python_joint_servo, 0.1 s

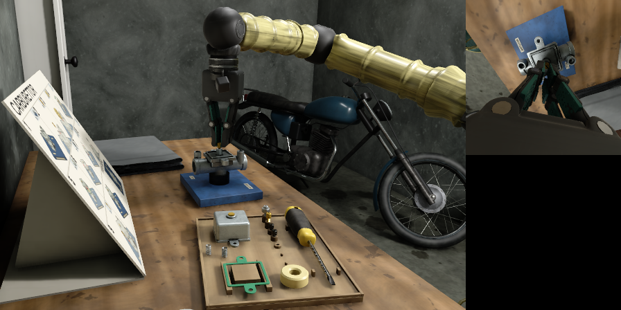R joints 115 52 79 108 106 93 -15, 698 -241 940, 1 0 -100, 94 -35 1, 8. Torso joints 447. Camera 746 655 1164, -8 -96 -28, -100 8 1
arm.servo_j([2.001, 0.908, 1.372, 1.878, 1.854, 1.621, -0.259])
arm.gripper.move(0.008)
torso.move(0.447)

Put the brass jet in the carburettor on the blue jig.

arm.servo_j([2.027, 0.906, 1.339, 1.892, 1.873, 1.597, 0.185])
arm.gripper.move(0.000)
torso.move(0.448)
